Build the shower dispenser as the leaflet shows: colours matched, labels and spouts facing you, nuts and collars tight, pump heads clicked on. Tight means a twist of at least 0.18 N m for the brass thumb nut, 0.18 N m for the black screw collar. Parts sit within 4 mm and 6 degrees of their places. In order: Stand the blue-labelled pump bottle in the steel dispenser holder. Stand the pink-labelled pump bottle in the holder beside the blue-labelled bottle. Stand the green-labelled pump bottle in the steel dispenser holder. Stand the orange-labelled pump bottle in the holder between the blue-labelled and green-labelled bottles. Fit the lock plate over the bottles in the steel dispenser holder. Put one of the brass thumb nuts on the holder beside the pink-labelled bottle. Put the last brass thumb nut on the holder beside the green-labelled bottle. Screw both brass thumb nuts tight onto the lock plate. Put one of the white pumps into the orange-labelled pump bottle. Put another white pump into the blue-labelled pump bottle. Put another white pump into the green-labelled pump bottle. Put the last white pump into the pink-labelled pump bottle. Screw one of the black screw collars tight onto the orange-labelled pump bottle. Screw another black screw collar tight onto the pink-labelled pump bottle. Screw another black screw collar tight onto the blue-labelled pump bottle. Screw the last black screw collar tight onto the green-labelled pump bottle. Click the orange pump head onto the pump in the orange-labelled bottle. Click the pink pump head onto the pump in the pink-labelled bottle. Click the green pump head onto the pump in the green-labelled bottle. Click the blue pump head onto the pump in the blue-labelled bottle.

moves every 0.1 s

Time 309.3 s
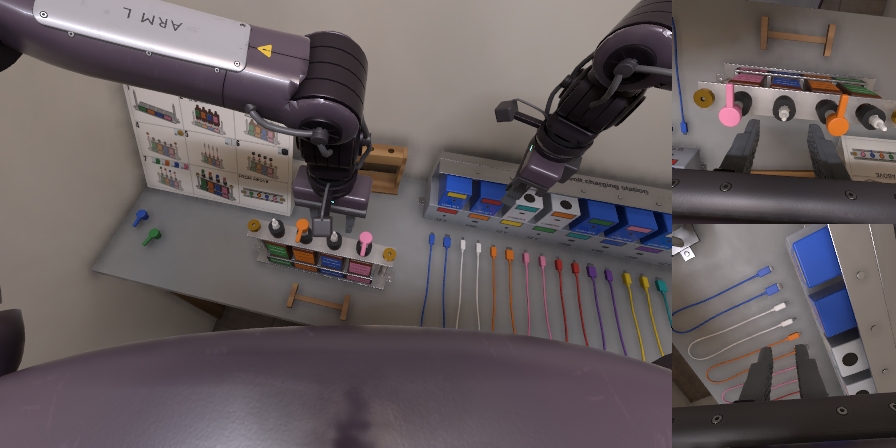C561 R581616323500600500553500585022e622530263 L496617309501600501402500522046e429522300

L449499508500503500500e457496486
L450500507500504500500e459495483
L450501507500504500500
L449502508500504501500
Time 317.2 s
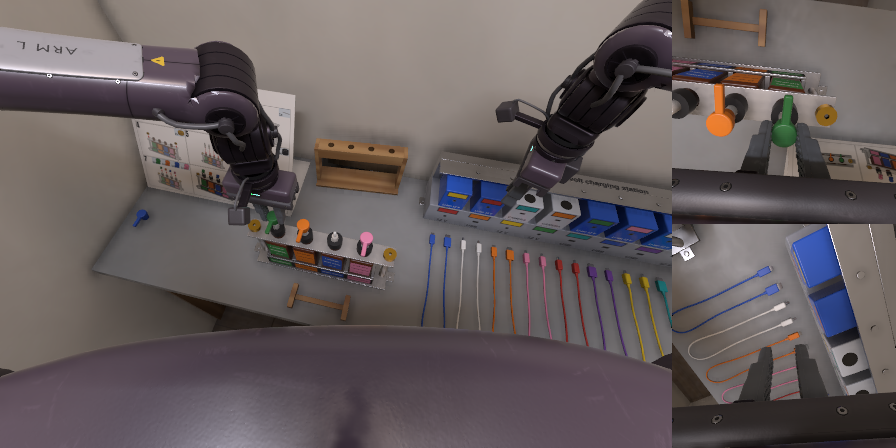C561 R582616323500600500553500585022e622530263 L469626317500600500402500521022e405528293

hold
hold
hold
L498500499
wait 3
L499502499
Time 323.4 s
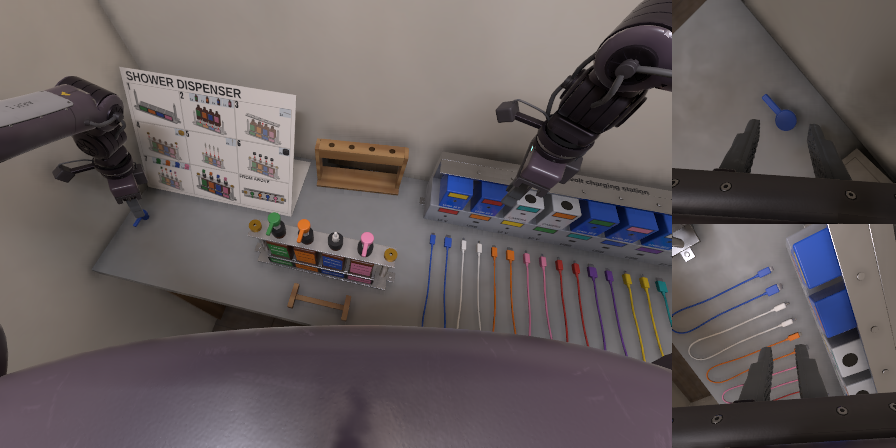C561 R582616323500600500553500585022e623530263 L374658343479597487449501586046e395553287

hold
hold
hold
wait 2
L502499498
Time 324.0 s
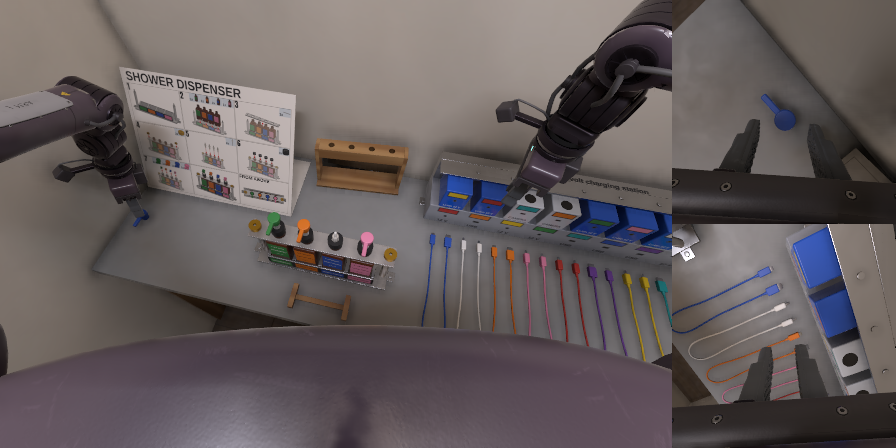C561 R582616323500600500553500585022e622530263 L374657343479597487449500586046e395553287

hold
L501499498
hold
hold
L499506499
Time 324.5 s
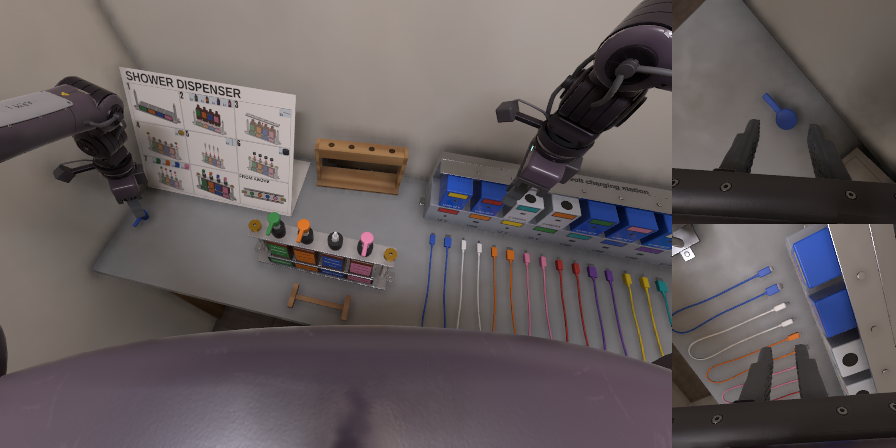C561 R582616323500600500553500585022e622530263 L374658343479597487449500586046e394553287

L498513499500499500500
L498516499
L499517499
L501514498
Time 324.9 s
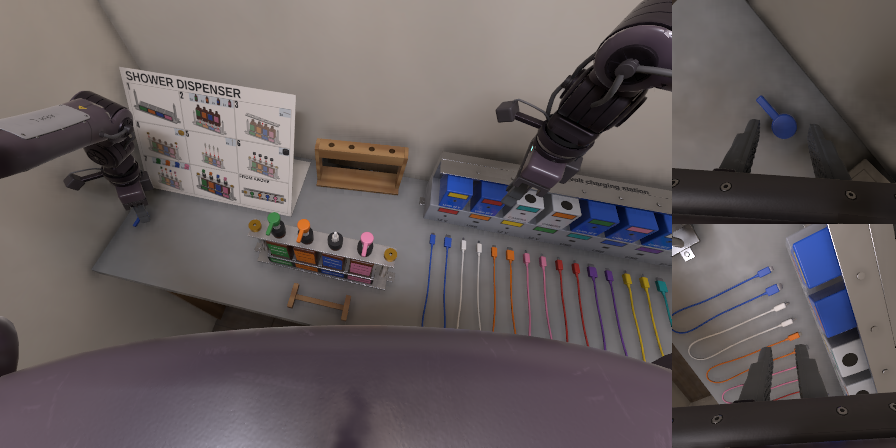C561 R582616323500600500553500585022e622530263 L373665343479597487448501586046e398558289

L501508498
L500503499
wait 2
L500499498500500500460
L500499498500500500460
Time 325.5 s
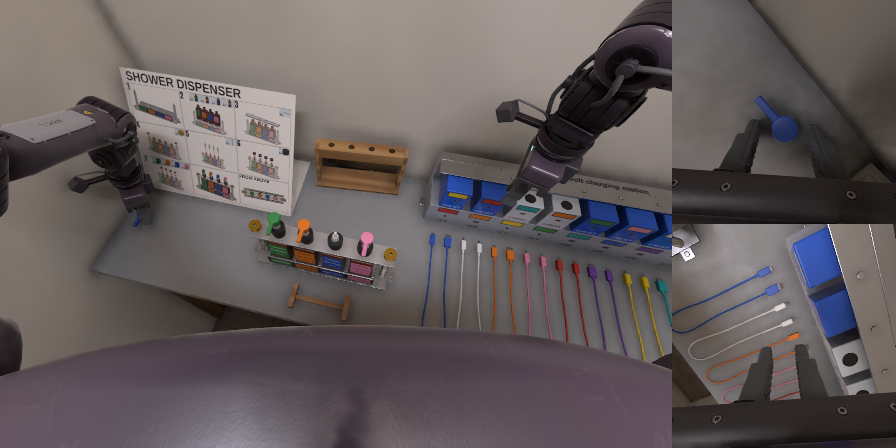C561 R582616323500600500553500585022e622530263 L373667343479597487448500586046e399559290

L501499498500500500460
hold
L500499498501500500470
hold
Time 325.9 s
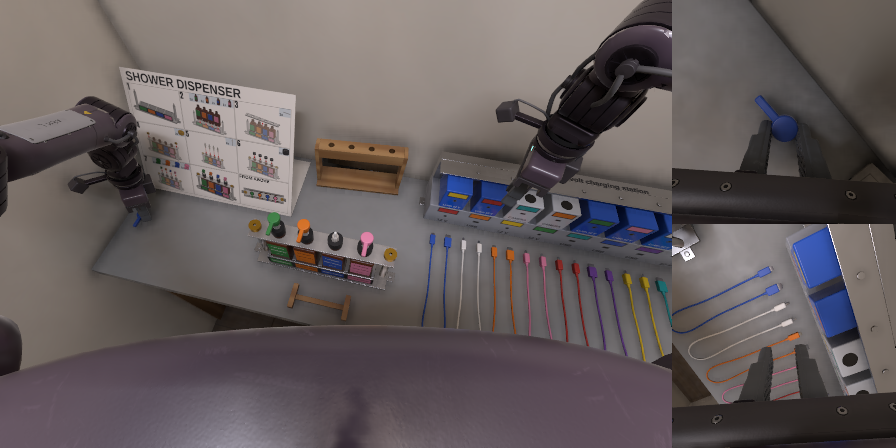C561 R582616323500600500553500585022e622530263 L373667343479597487448500586023e398559289

L501497498
L502487498
L506477498
L518471494
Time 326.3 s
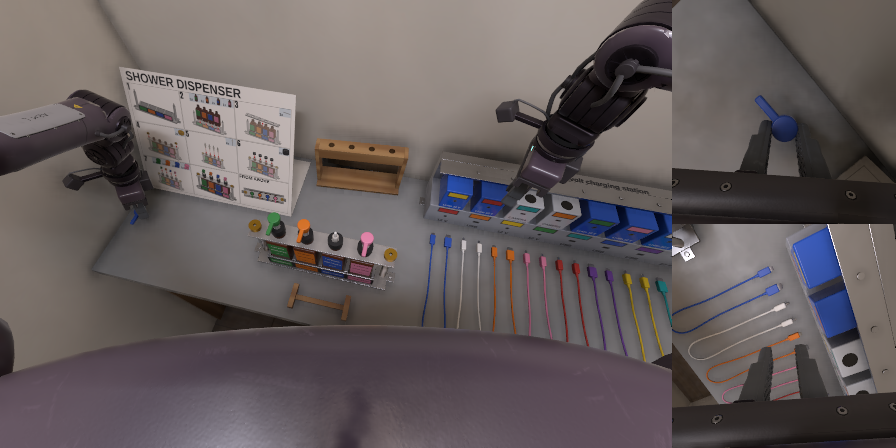C561 R582616323500600500553500585022e622530263 L375662343479597488448500586023e395555288

L532469489
L540471487
L544475487
L545477488499500500500
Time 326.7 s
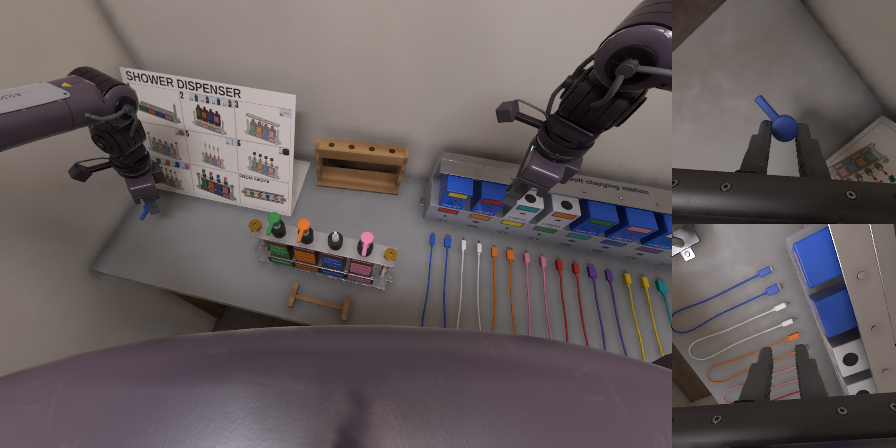C561 R582616323500600500553500585022e622530263 L391650338479597488448499586023e390547284

L545478488e507485506
L545478487e510480508
L545478487e513477509
L545478486e517476511
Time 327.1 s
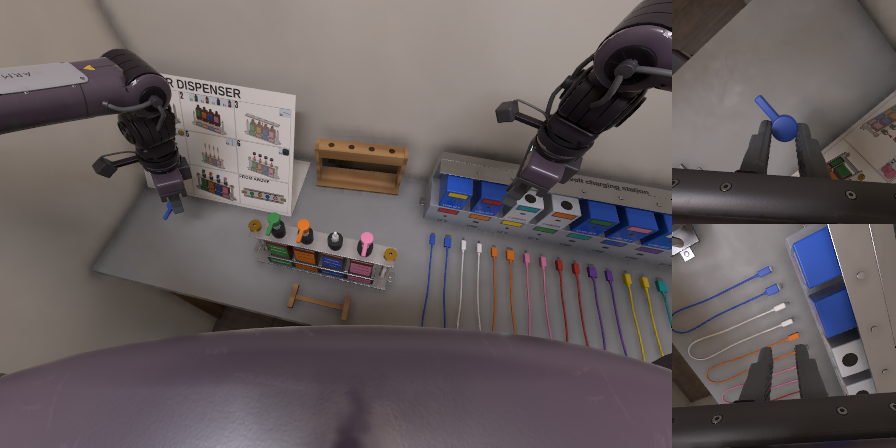C561 R582616323500600500553500585022e622530263 L411640333479597488448500586023e393538285

L544477486e518479511
L544478487e522478512
L544479487e523478511
L544478487e526479511
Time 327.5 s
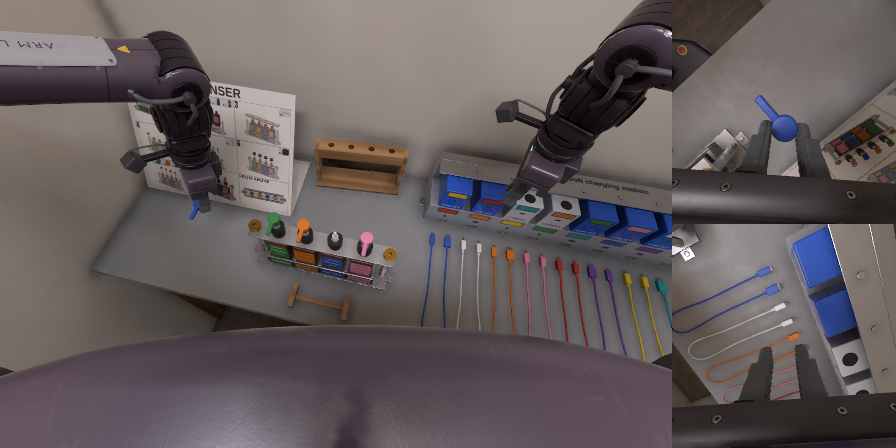C561 R582616323500600500553500585022e622530263 L431630328479597488448500586023e401528289

L545478487e529477510
L545479487e531479509
L545481487500501500500e533480508
L546485487e535483508
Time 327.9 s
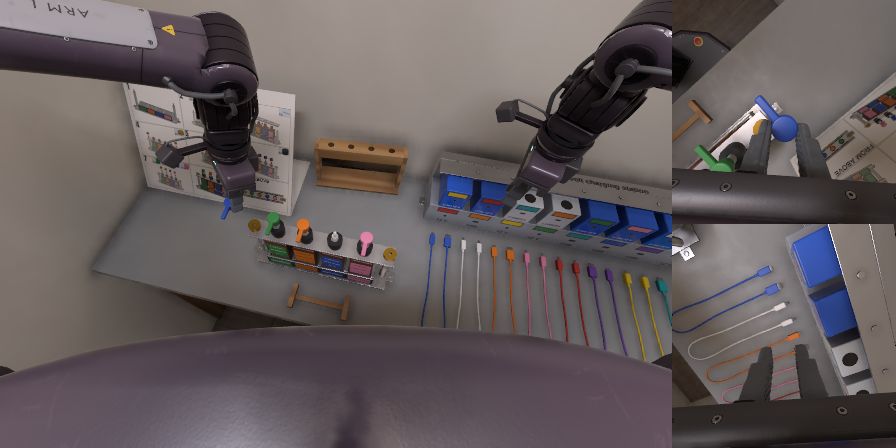C561 R582616323500600500553500585022e622530263 L452621323479597488449500586023e414518293

L547488486e534491509
L548493486e534497510
L548496486e539494508
L548498486e541496506
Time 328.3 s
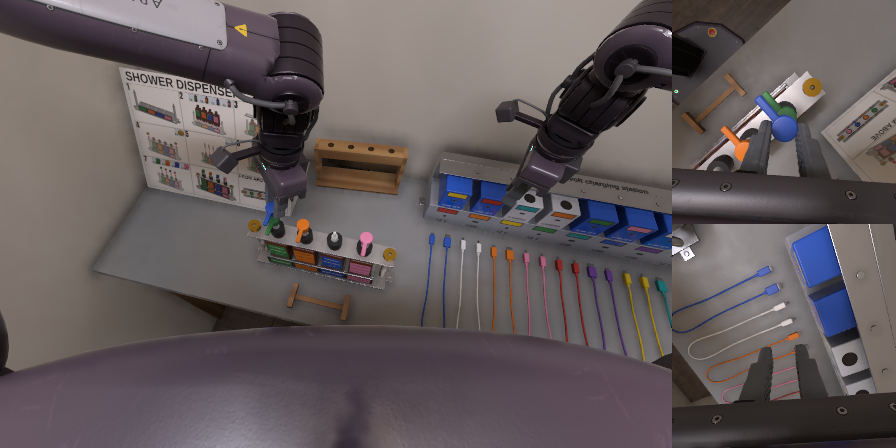C561 R582616323500600500553500585022e622530263 L474618317479597488449500586023e430514296

L548499486e539502506
L546500486e538506505
L543500487e537506503
L533501489e532502499
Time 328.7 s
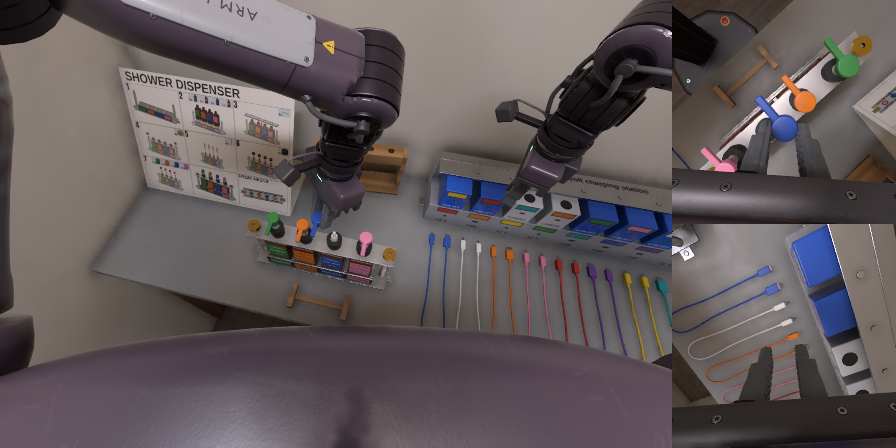C561 R581616323500600500553500585022e621530263 L494618311479597488449500586023e446515298

L522501492e525497496
L510500496e514497497
hold
hold
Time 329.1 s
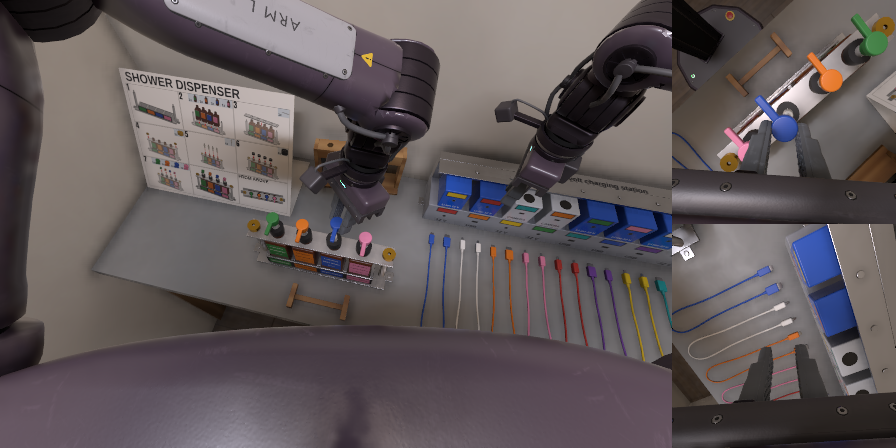C561 R581616323500600500553500585022e621530264 L501618310479597488449500586023e452514297

hold
hold
hold
hold
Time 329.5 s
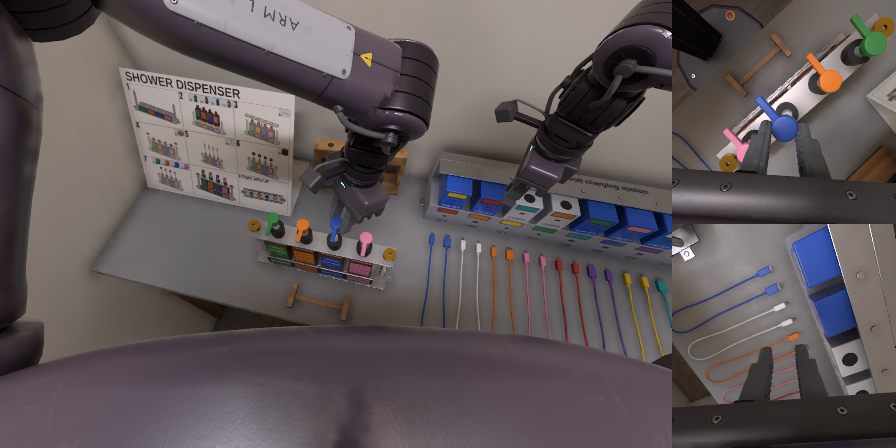C561 R581616323500600500553500585022e621530263 L501618310479597488449500586023e452514297

hold
L498499499
hold
hold
hold
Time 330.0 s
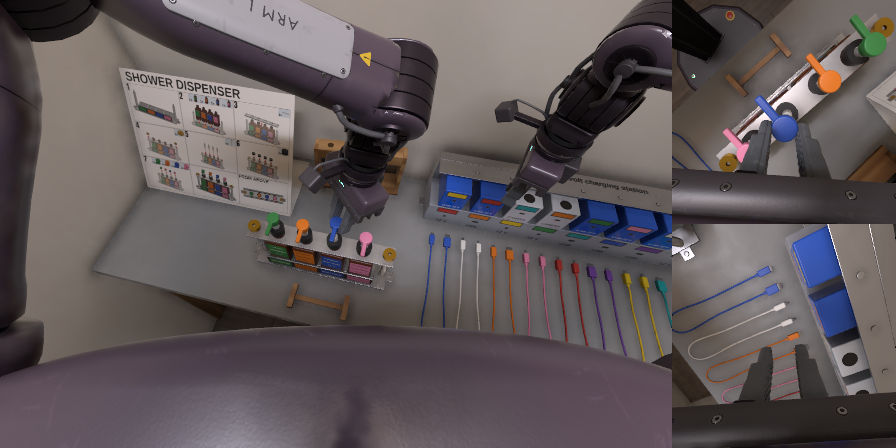C561 R581616323500600500553500585022e621530263 L501618310479597488449500586023e452514297

L498504499
L497508500
L496511501500499500500
L497513501
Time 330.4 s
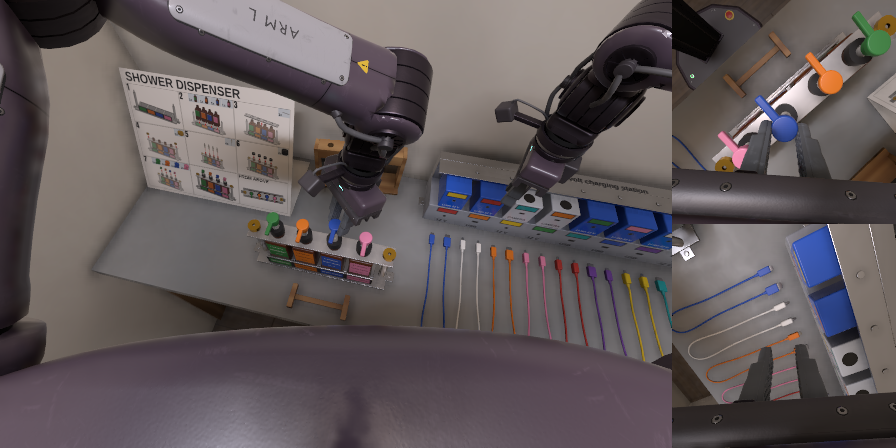C561 R581616323500600500553500585022e621530263 L500621310479597487448500586023e452516298

L498512500
L499509499
L499504498
hold
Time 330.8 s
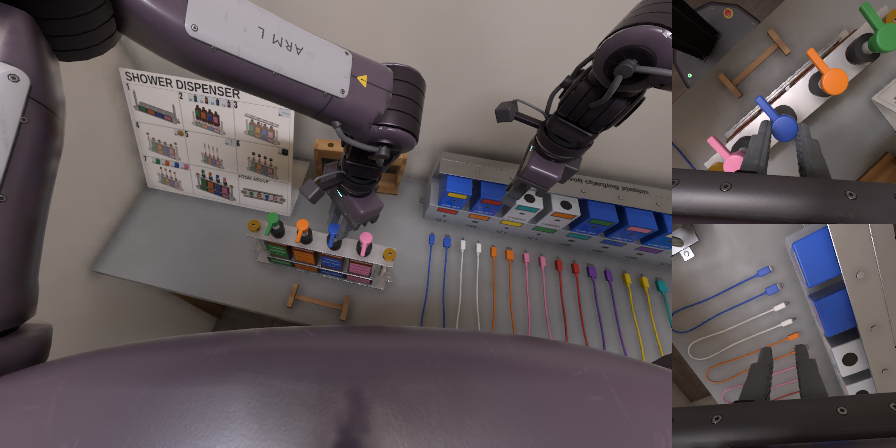C561 R581616323500600500553500585022e621530263 L500626310479597487448500586023e453518299

hold
hold
L499503499
L499506499
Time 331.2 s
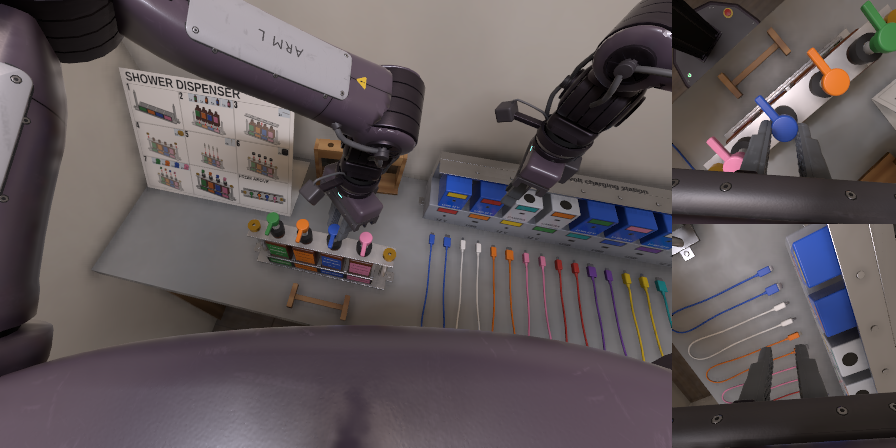C561 R581616323500600500553500585022e621530263 L500627310479597487448500586023e453519299

L499508499
L499509499
L499512499500500499500
L499514499
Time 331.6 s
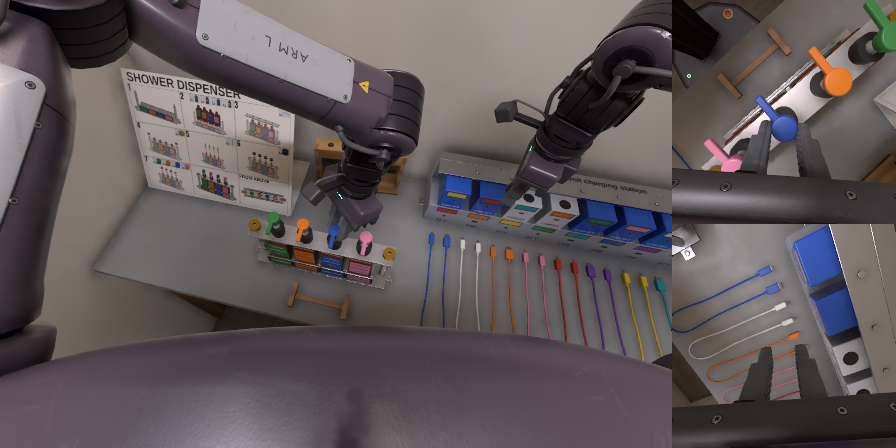C561 R581616323500600500553500585022e622530265 L500628311479597487448500585023e454520301

L499514499
L499513499
L499505499
L499497499
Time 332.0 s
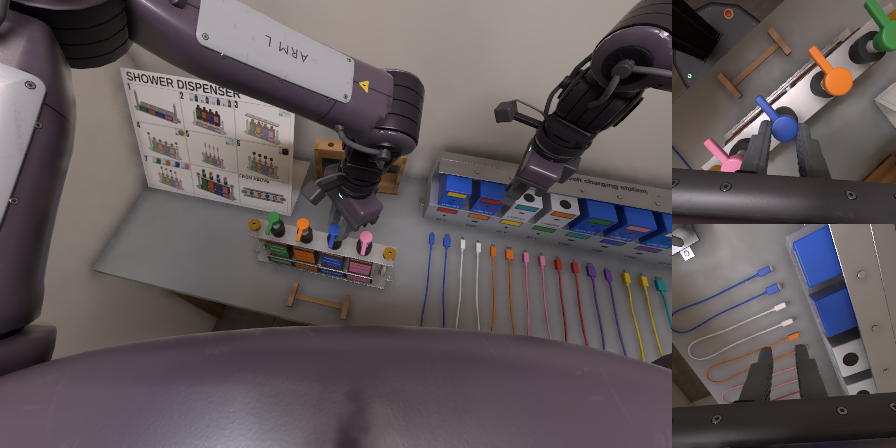C561 R581616323500600500553500585022e621530264 L500628311479597487448500585023e454520300

L499496499
L499496498
hold
hold
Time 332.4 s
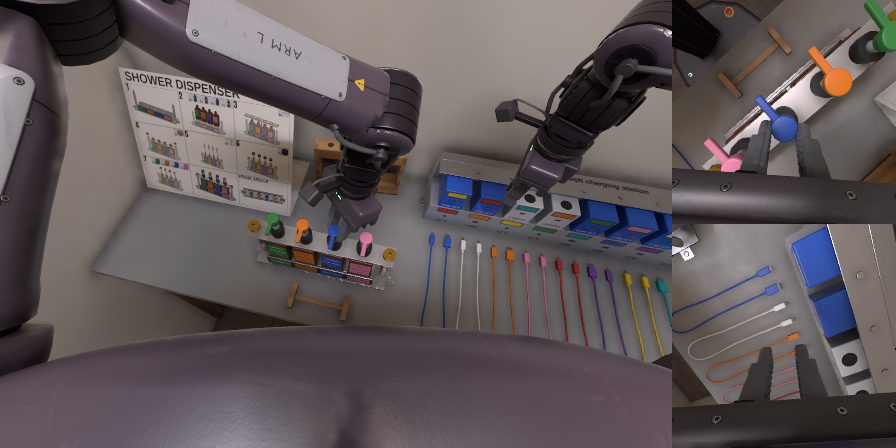C561 R581616323500600500553500585022e622530263 L500627310480597487448500585023e453519299

hold
hold
L499499499
hold
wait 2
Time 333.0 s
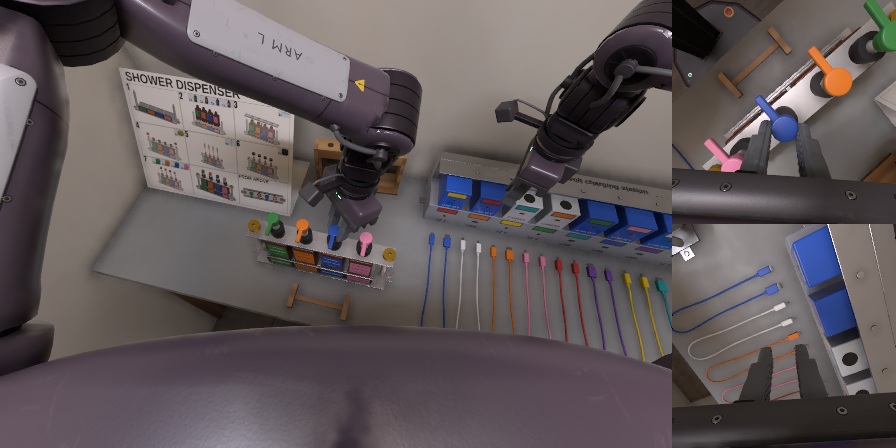C561 R581616323500600500553500585022e621530263 L500627310480597487448501585023e453519300

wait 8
L499499499500500500527
hold
hold
hold
hold
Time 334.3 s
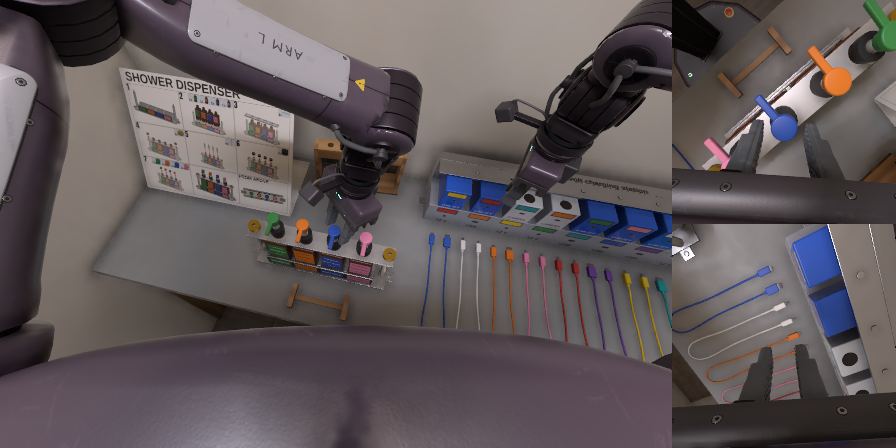C561 R581616323500600500553500585022e621530263 L500627310480597487448501585046e453519300

hold
L499499498
L498489499
L495478500501500499500
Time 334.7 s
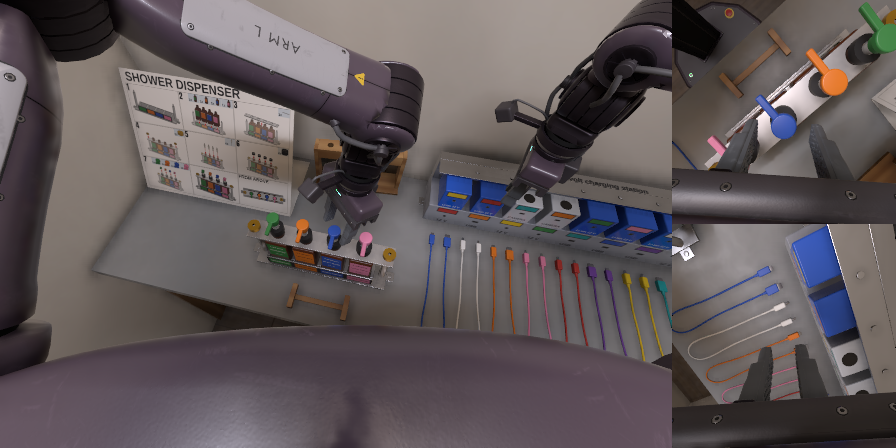C561 R581616323500600500553500585022e621530263 L499624310480597487448500586050e452518299

L481476501503500496500
L466478503504500494500
L457480505504500492500
L455482505504500492500
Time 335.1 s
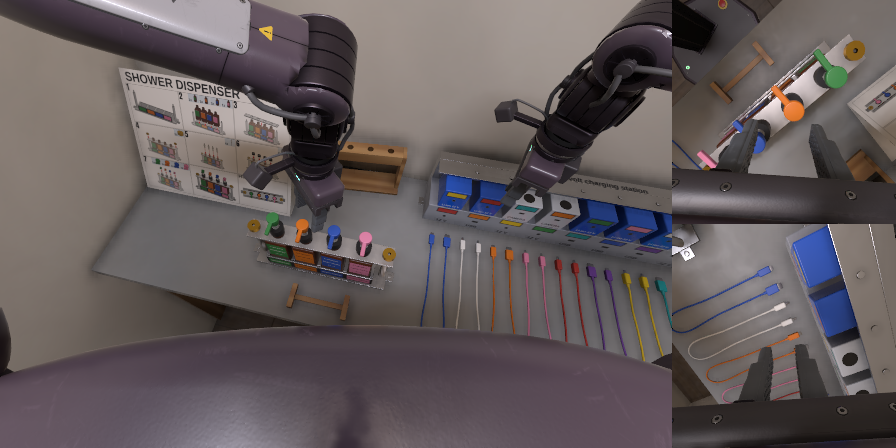C561 R581616323500600500553500585022e621530263 L485615313490599493448501586050e433511295

L457484505505500493500
L461486504505500493500
L469489503503500495500e463496479
L479492502502500497500
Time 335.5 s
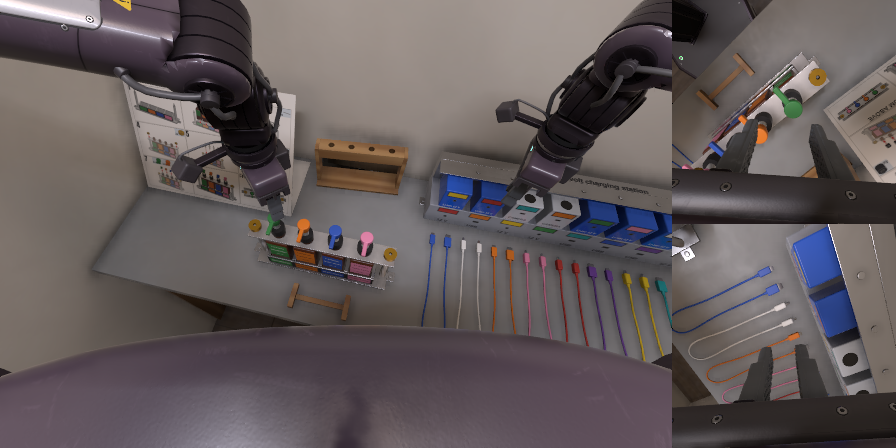C561 R582616323500600500553500585022e622530263 L470609315499600499448500586050e411508286

L489495500
L496498500
L499500499500500500500
hold
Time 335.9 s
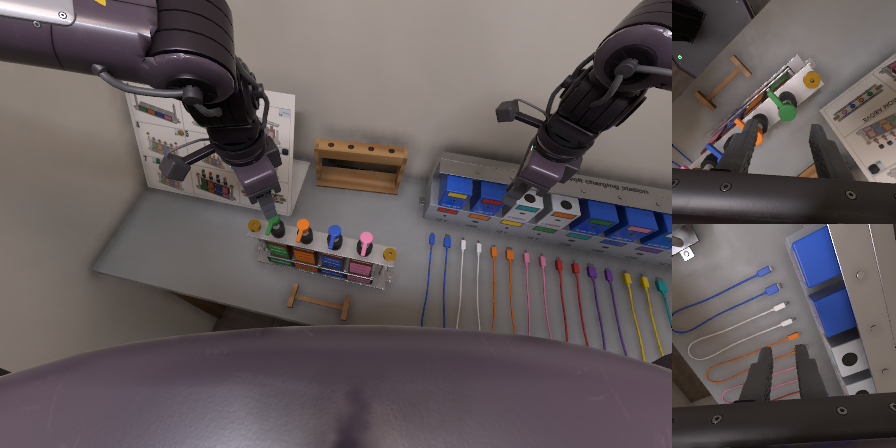C561 R582616323500600500553500585022e622530263 L468608315500600500448500586050e407508283

hold
hold
hold
hold
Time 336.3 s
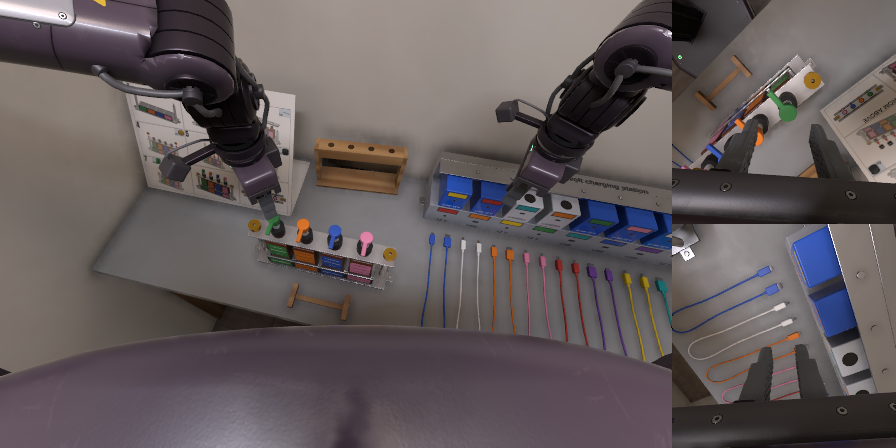C561 R582616323500600500553500585022e622530263 L468608315500600500448500586050e407508283

hold
hold
hold
hold
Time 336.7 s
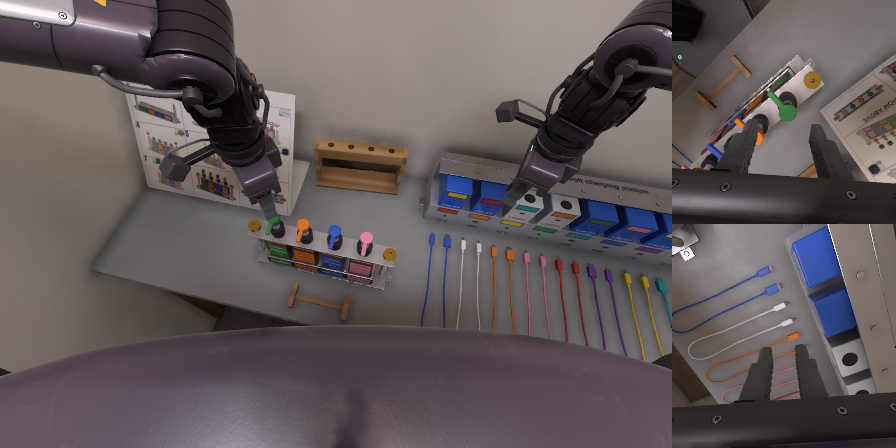C561 R582616323500600500553500585022e622530263 L468608315500600500448500586050e407508283

done
